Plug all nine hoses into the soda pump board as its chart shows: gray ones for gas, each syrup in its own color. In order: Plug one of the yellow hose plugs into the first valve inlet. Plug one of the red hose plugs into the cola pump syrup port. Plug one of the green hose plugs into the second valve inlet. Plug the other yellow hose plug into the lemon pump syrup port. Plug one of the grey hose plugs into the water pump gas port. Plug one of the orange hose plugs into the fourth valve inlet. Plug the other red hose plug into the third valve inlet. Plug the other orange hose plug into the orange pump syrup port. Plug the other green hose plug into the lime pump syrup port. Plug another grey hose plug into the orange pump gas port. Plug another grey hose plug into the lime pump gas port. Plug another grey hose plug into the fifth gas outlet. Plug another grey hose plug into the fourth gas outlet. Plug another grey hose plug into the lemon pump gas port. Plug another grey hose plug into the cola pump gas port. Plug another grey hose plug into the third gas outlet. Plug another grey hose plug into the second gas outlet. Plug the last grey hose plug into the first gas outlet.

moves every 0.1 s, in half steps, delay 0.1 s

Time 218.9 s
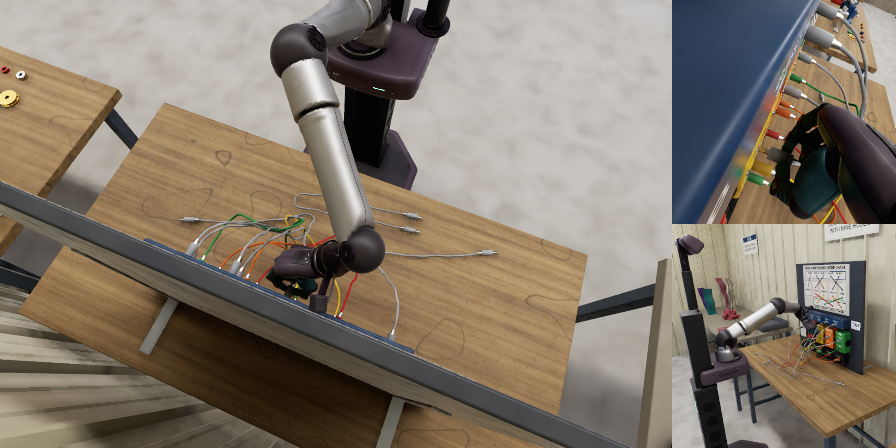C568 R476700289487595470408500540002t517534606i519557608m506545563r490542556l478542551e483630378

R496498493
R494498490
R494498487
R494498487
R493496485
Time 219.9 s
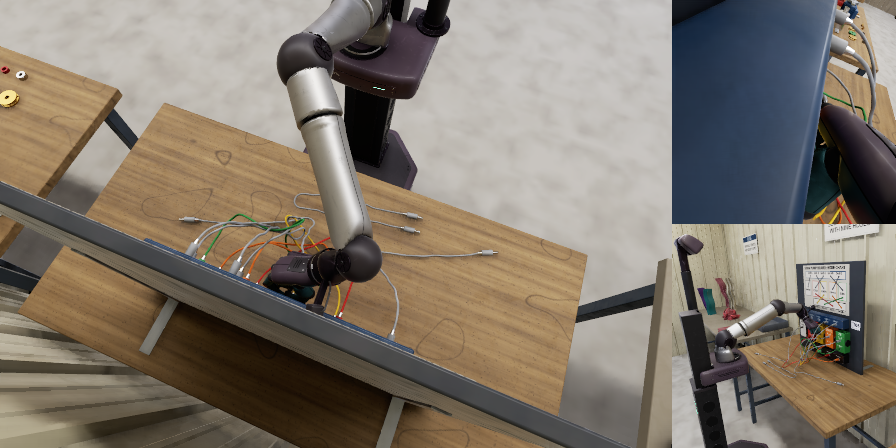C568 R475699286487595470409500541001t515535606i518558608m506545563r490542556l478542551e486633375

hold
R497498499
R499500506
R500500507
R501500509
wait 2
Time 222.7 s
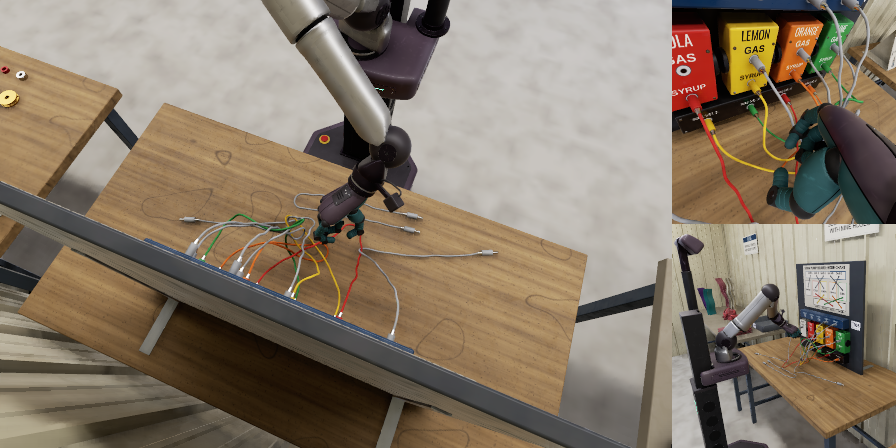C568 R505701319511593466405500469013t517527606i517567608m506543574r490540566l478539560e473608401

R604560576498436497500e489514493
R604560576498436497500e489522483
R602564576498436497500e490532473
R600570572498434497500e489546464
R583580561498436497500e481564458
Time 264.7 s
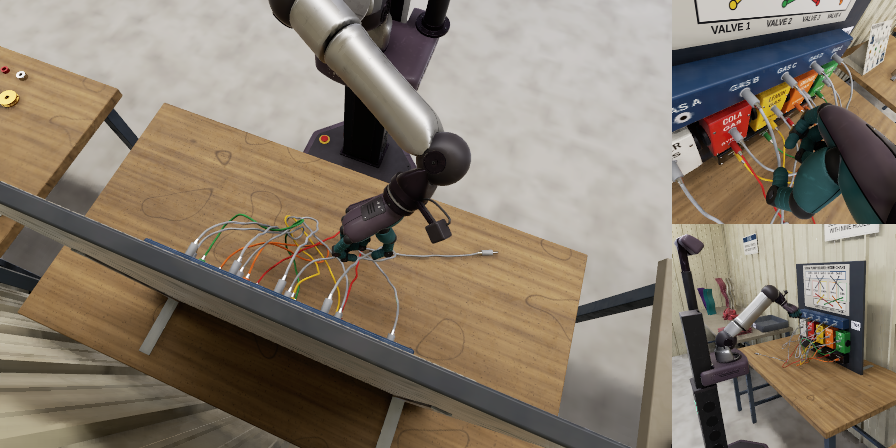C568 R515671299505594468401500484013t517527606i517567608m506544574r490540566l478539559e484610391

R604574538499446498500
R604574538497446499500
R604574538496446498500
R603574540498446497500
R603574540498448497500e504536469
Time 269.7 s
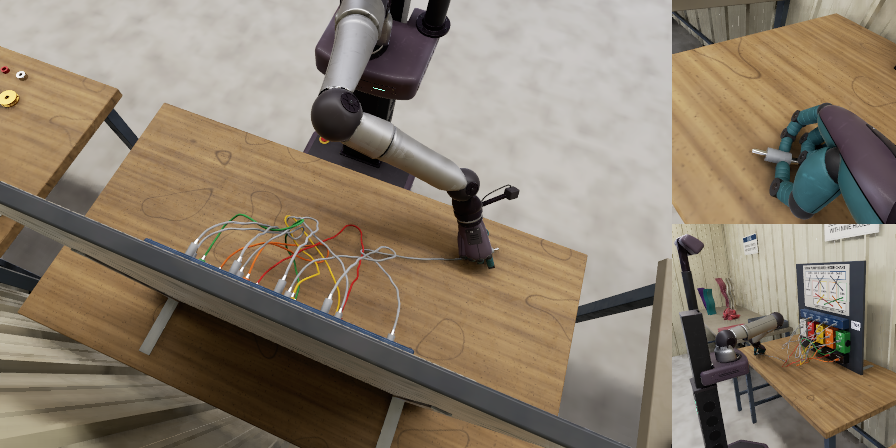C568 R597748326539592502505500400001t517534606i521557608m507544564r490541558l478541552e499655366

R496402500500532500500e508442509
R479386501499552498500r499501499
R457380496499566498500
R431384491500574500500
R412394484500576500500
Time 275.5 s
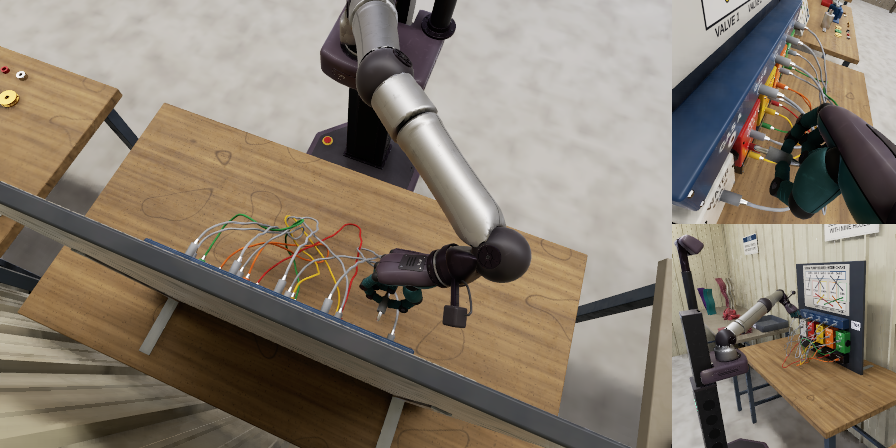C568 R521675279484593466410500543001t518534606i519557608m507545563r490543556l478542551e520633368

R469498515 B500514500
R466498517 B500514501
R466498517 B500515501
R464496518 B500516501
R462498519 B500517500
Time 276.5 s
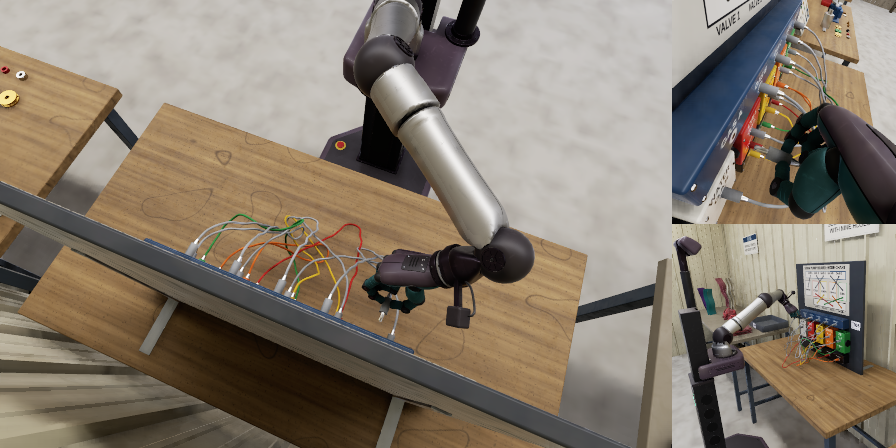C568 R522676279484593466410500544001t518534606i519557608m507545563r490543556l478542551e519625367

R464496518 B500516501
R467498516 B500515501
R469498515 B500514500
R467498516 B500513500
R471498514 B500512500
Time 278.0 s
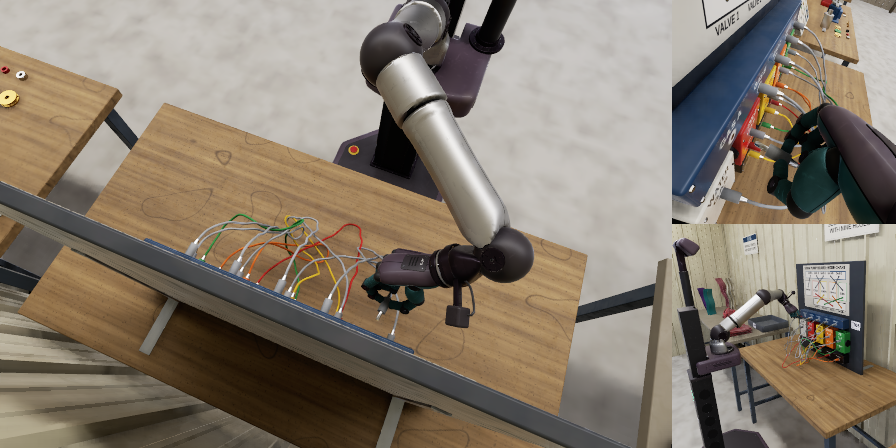C568 R522675279484593466410500543001t520535606i519557608m507545563r490543556l478542551e521620368

hold
Rt501521487
hold
hold
R491496494502490499500
R483494480504476500500
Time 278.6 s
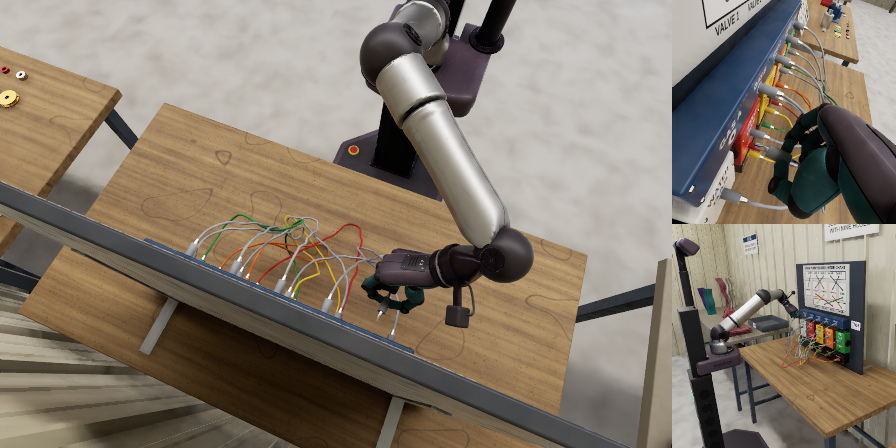C568 R522675279484593466410500543001t520535606i519557608m507545563r490543556l478542551e521620368

R478494476506476499500
R484494479506484499500
R492496486503494498500
R495496489
R495498492
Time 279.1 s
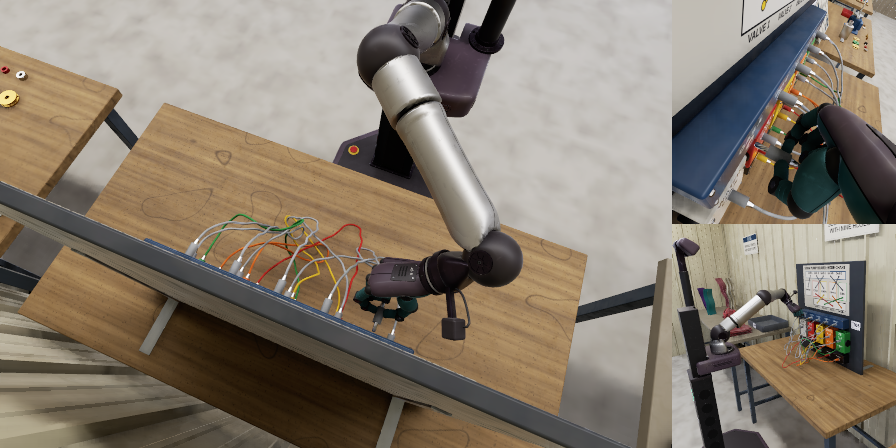C568 R519675275489594468405500532001t520535606i519557608m507545563r490543556l478542551e520621367

R494498494
R496500498
R496498498
hold
hold
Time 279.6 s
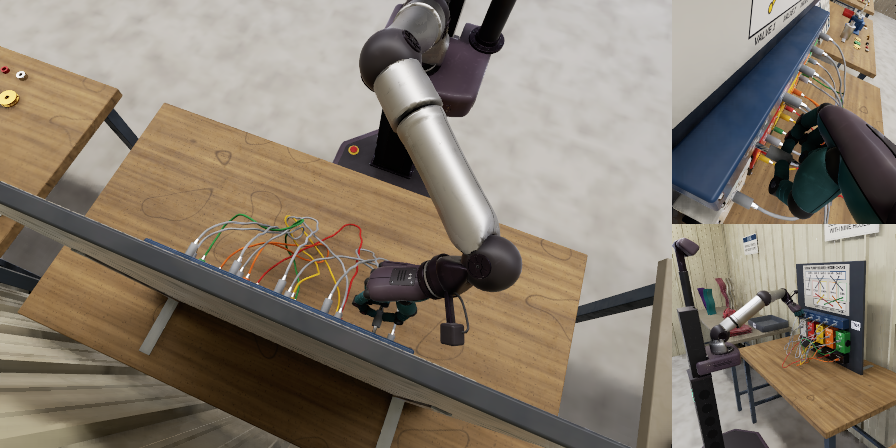C568 R518675273489594468405500532001t519535606i519557608m507545563r490543556l478542551e521622366

R499498506
R501498509
R503498512
R505498516
hold
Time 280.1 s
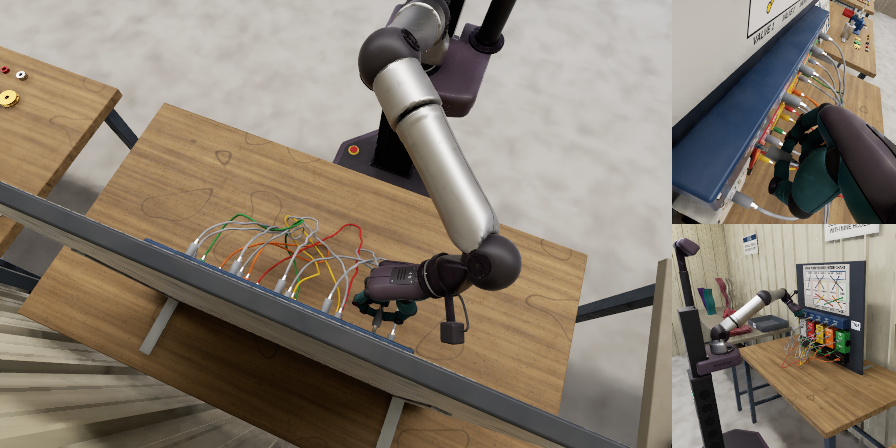C568 R519675274489594468405500532001t519535606i519557608m507545563r490543556l478542551e520622367

R501498509
hold
hold
hold
R496500500502500499500
R492502498503500498500
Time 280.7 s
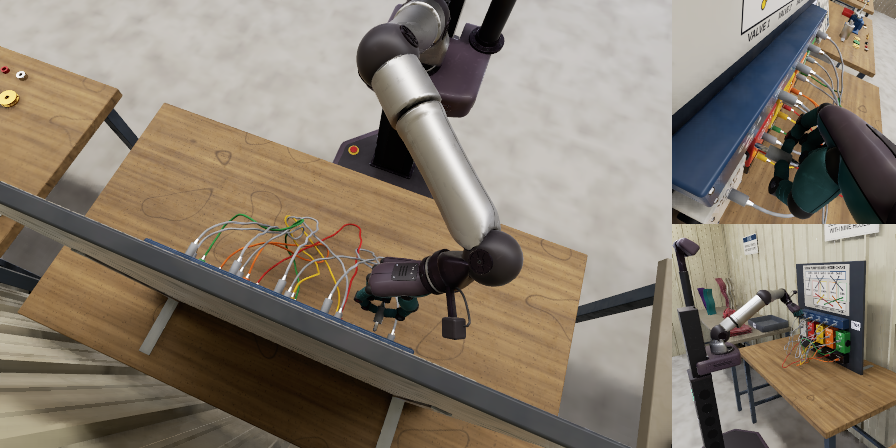C568 R519675275489594468405500532001t519535606i519557608m507545563r490543556l478542551e520621368

R491502496
R493500493
R496498493
R496498493
hold
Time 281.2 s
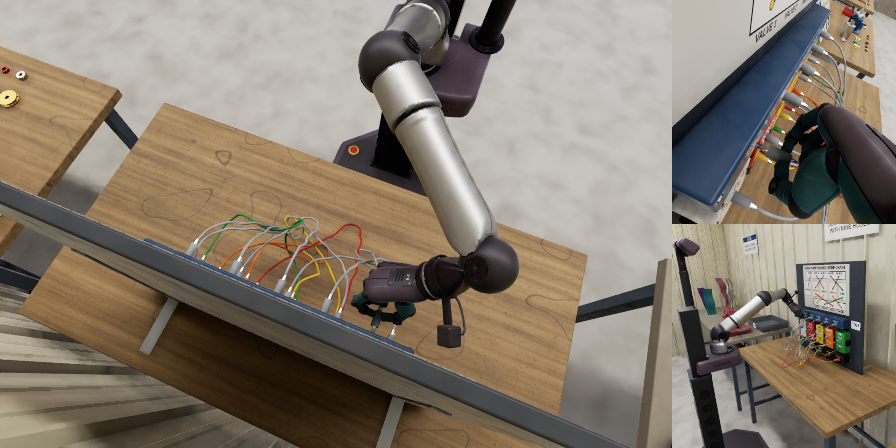C568 R518675273490595470405500532001t519535606i519557608m507545563r490543556l478542551e521623366

hold
Rt502520488i504480486
hold
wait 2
R498496501
R497494499
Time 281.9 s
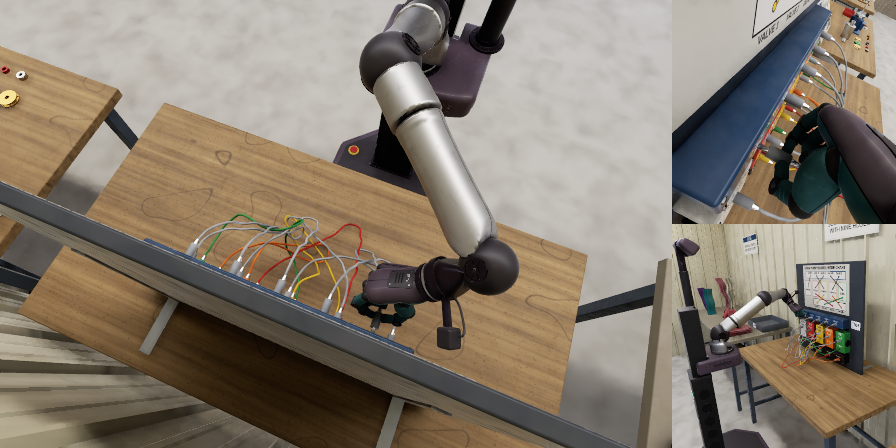C568 R518675273490595469405500532001t519535606i518557608m507545563r490543556l478542551e521623366

R498494497
R496494493
R494496490
R494496487
R494496487
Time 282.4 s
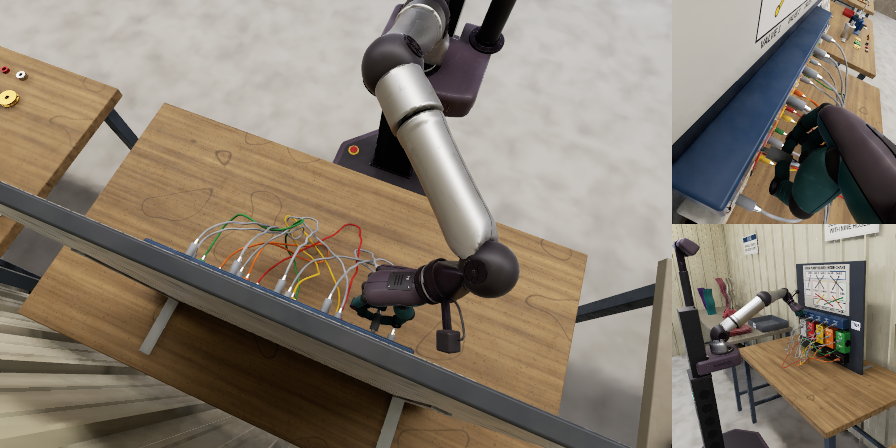C568 R517674272490595470405500532001t518535606i518557608m507545563r490543556l478542551e522624365

R493496485
R492496484
R491496482
hold
hold
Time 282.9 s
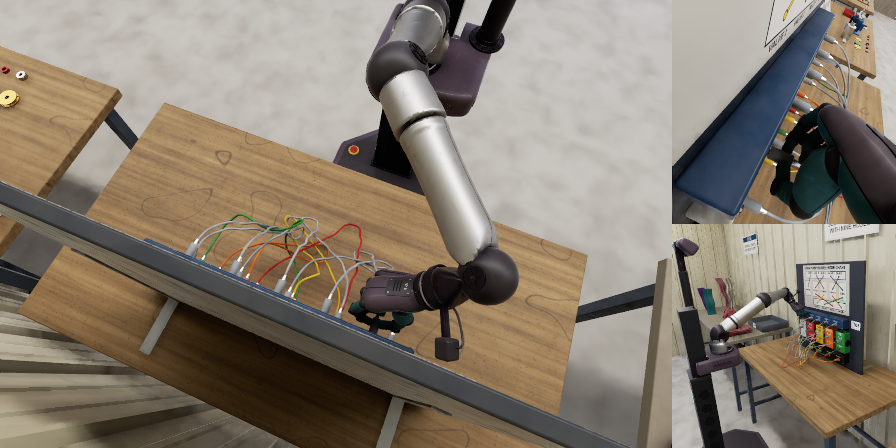C568 R517674269490595470405500532001t517535606i518557608m507545563r490543556l478542551e524626363

hold
hold
R497498499
R499500506
R498500508
R501500509
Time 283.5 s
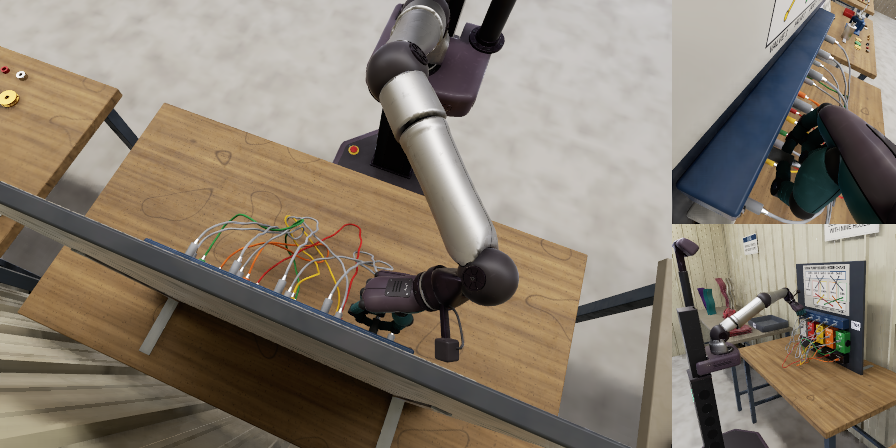C568 R517674270490595469405500532001t517535606i518557608m507545563r490543556l478542551e524626364

R500498507
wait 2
R499498506t500511495i502489494
Rt499500500i500499500
Rt500498500i500502500
Rt500496500i499504500
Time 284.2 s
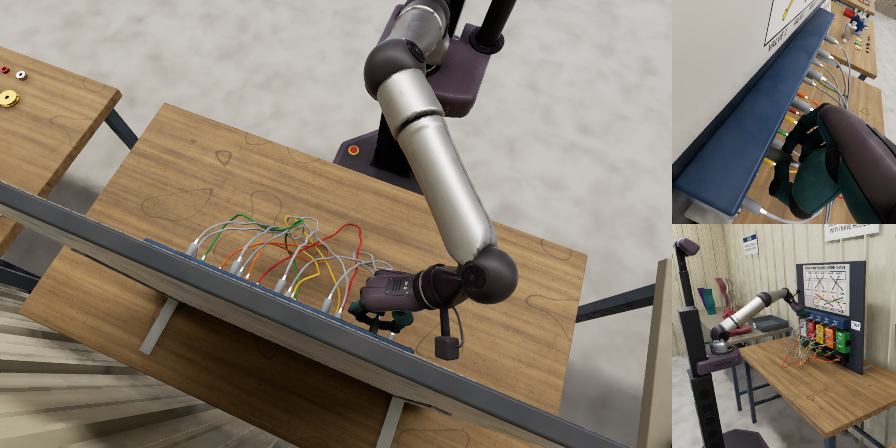C568 R517674270490595470405500532003t518533607i518558609m507545563r490543556l478542551e523625364

Rt500492501i499509499m500499503r500499502l500499501
Rt499491501i499509498m500499506r501497503l501497503
Rt499496500i499506499m500500507r500498506l500499504
Rt499501499i500501500m500500506r500499504l501498504
R501486509m500500506r500500503l501499506
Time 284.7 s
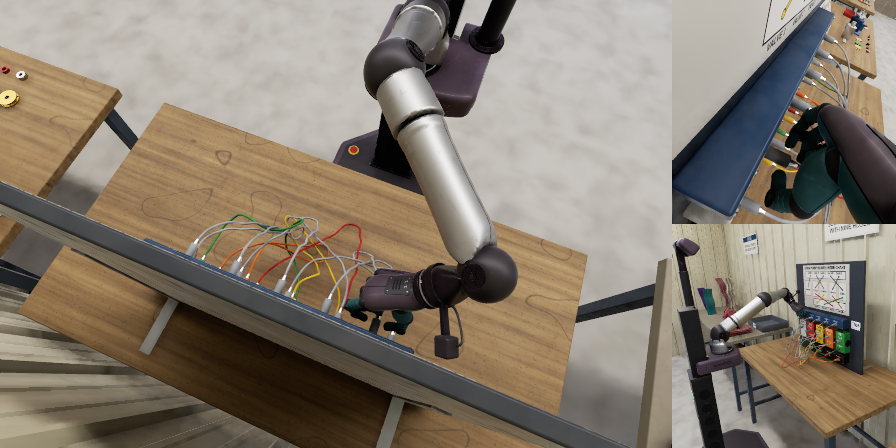C568 R517675270490595470405500532016t518525607i517568607m507544569r490540560l478540554e523625364

R506464520r500501504
R516444544
R527440573r500500502
R536440595r500500502
R542440608
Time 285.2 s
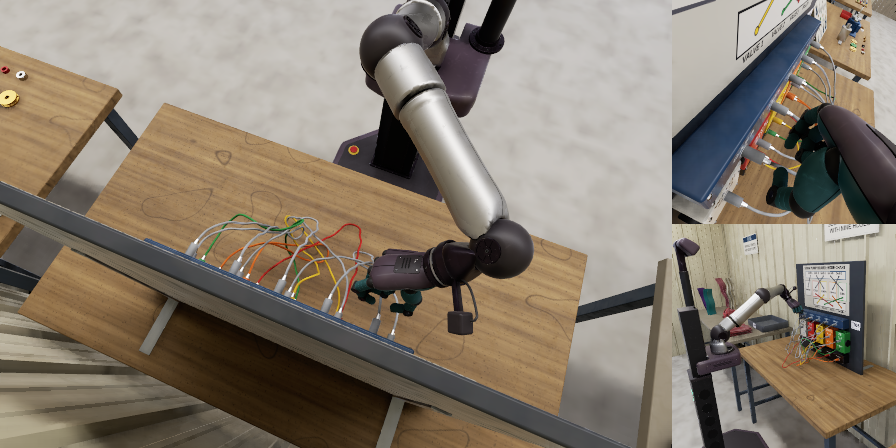C568 R520666279490595469405500532013t517527606i517567608m507544574r490541565l479539559e521618369

R544434612r500500501e499414581
R544428612e512412587
R542426608e529412591
R537430600e530426585
R533440586
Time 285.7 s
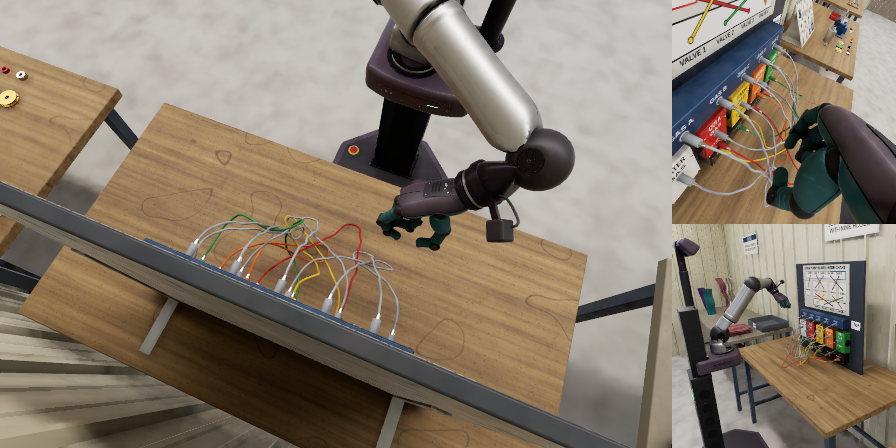C568 R530651302490594469405500532013t517527606i517567608m507544574r490541566l479539559e520599388

R525450570
R517466550
R508482528
hold
R499498503
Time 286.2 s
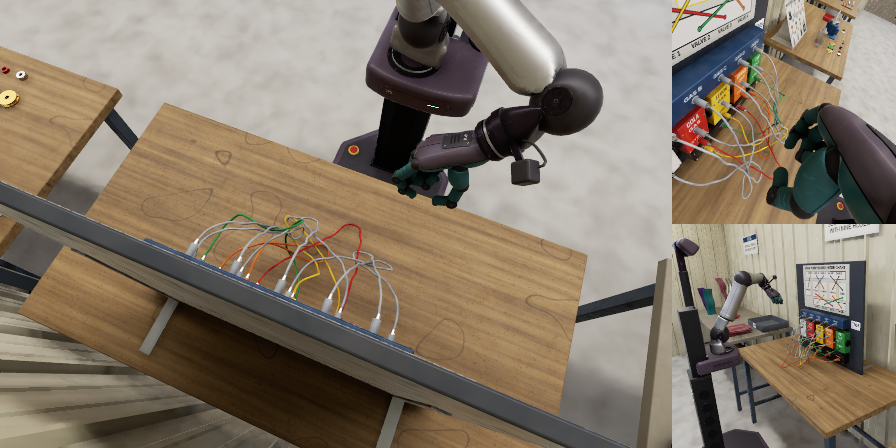C568 R534643314490595469405500532013t517527606i517567608m507544574r490541566l479539559e524589401

hold
hold
hold
hold
hold
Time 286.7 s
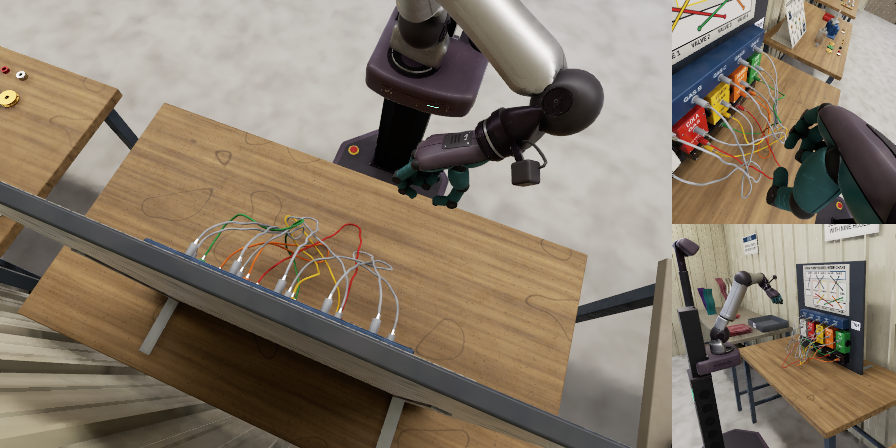C568 R534643314490595470405500532013t517527606i517567608m507544574r490541566l479539559e524590401

hold
hold
hold
hold
hold
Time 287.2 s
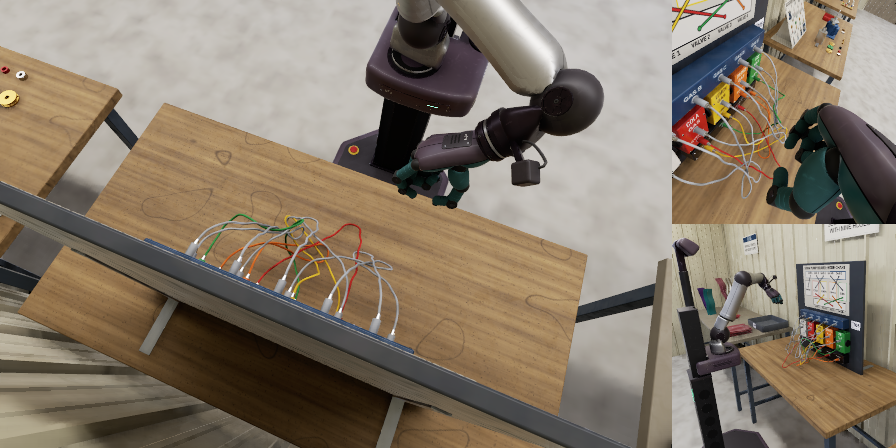C568 R534643314490595470405500532013t517527606i517567608m507544574r490541566l479539559e524590401

done
